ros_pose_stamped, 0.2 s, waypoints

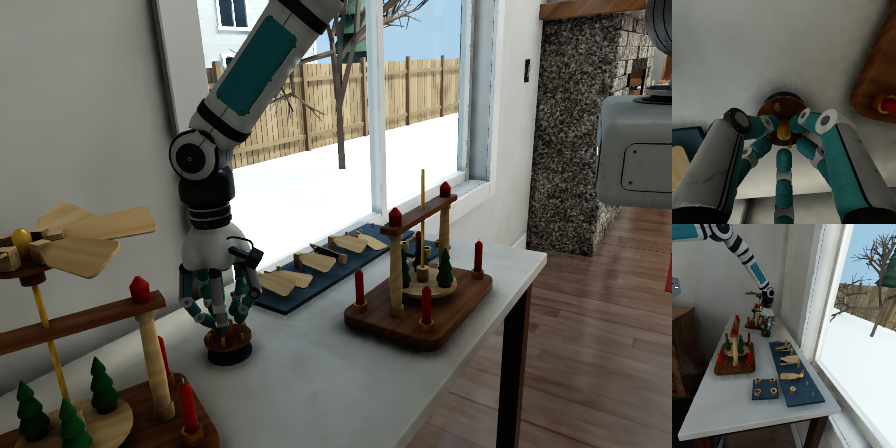R 652 221 70, 0 0 -100, 94 34 0, 29, tips 0 -23 147, 22 -7 146, 13 18 146, -13 18 147, -21 -7 147. Base. Camera 178 709 423, 46 -83 -31, -88 -47 -5
pose: {position: {x: 0.6524, y: 0.2211, z: 0.0701}, orientation: {x: -0.574, y: -0.819, z: -0.001, w: 0.001}}
gripper: {position: 0.0292}
thumb: {thumb_x: 0.0000, thumb_y: -0.0228, thumb_z: 0.1469}
index: {index_x: 0.0217, index_y: -0.0072, index_z: 0.1463}
middle: {middle_x: 0.0131, middle_y: 0.0183, middle_z: 0.1464}
ring: {ring_x: -0.0130, ring_y: 0.0182, ring_z: 0.1467}
little: {little_x: -0.0212, little_y: -0.0068, little_z: 0.1468}
base: {forward: 0.0000, left: 0.0000, turn_left: 0.000}

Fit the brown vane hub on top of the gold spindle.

pose: {position: {x: 0.6522, y: 0.2211, z: 0.0595}, orientation: {x: -0.575, y: -0.818, z: -0.002, w: 0.000}}
thumb: {thumb_x: 0.0000, thumb_y: -0.0229, thumb_z: 0.1469}
index: {index_x: 0.0215, index_y: -0.0071, index_z: 0.1468}
middle: {middle_x: 0.0133, middle_y: 0.0182, middle_z: 0.1469}
ring: {ring_x: -0.0127, ring_y: 0.0182, ring_z: 0.1471}
little: {little_x: -0.0215, little_y: -0.0071, little_z: 0.1470}
base: {forward: 0.0002, left: 0.0000, turn_left: 0.000}
